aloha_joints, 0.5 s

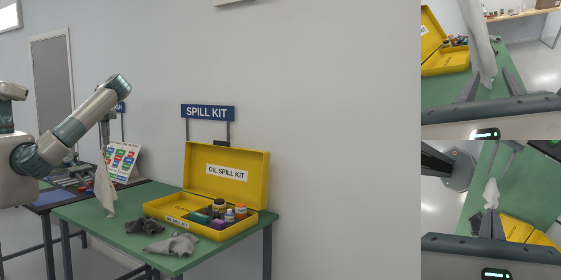R joints 132 16 -107 98 -50 83 -32, 514 -15 403, 0 0 -100, 97 26 0, 2. L joints 43 58 -54 119 119 -46 -57, 486 103 162, 0 -93 -37, -100 0 0, 60. Torso joints 734. Base. Camera -453 -1617 697, 73 66 -16, 67 -74 -1
[0.744, 1.011, -0.934, 2.082, 2.071, -0.810, -1.001, 0.47, 2.313, 0.287, -1.867, 1.717, -0.878, 1.443, -0.556, 0.02, 0.734, 0.000, 0.000, 0.000]

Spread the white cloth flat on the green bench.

[0.775, 0.968, -0.991, 2.095, 2.006, -0.764, -0.943, 0.47, 2.314, 0.287, -1.866, 1.715, -0.877, 1.445, -0.558, 0.00, 0.732, 0.000, 0.000, 0.000]
